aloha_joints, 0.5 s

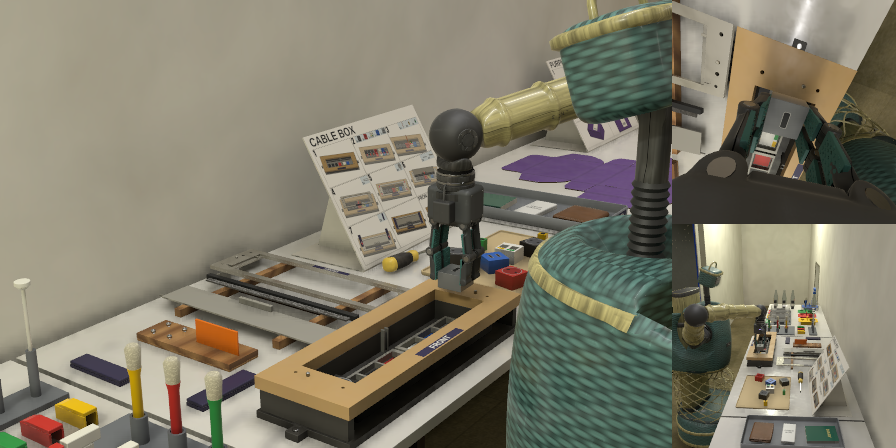R joints 137 45 64 130 122 79 -33, 505 -120 123, -1 -1 -100, -96 -29 1, 44. Torso joints 367. Base. Camera -621 964 698, 77 -57 -30, -60 -80 -2
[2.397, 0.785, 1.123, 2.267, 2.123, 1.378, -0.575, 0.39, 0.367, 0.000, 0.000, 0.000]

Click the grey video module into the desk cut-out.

[2.344, 0.741, 1.080, 2.309, 2.048, 1.287, -0.494, 0.31, 0.367, 0.000, 0.000, 0.000]
